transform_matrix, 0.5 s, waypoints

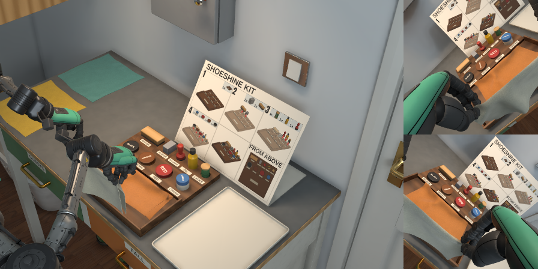R 426 -253 189, 1 1 -100, 97 22 1, 0, tips 16 34 124, 24 46 124, 6 44 124, -10 43 56, -22 42 51. L 408 -51 189, -1 1 -100, -100 8 1, 0, tips 17 -37 124, 26 -50 125, 6 -47 125, -10 -43 56, -22 -42 51. Base. Camera -64 -1128 1172, 51 57 -65, 75 -67 1
right matrix: -0.224 0.974 0.009 0.426 0.974 0.224 0.007 -0.253 0.005 0.010 -1.000 0.189; gripper: 0.000; thumb: 0.016 0.034 0.124; index: 0.024 0.046 0.124; middle: 0.006 0.044 0.124; ring: -0.010 0.043 0.056; little: -0.022 0.042 0.051
left matrix: -0.076 -0.997 -0.008 0.408 -0.997 0.076 0.007 -0.051 -0.006 0.008 -1.000 0.189; gripper: 0.000; thumb: 0.017 -0.037 0.124; index: 0.026 -0.050 0.125; middle: 0.006 -0.047 0.125; ring: -0.010 -0.043 0.056; little: -0.022 -0.042 0.051
base: 0.000 0.000 0.000

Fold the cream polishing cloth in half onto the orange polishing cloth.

right matrix: -0.225 0.974 0.009 0.420 0.974 0.225 0.006 -0.254 0.004 0.010 -1.000 0.177; thumb: 0.018 0.060 0.114; index: 0.019 0.036 0.119; middle: 0.005 0.036 0.118; ring: -0.011 0.043 0.056; little: -0.021 0.041 0.052
left matrix: -0.076 -0.997 -0.008 0.401 -0.997 0.076 0.007 -0.054 -0.007 0.008 -1.000 0.178; thumb: 0.018 -0.060 0.114; index: 0.021 -0.040 0.120; middle: 0.005 -0.035 0.118; ring: -0.011 -0.043 0.055
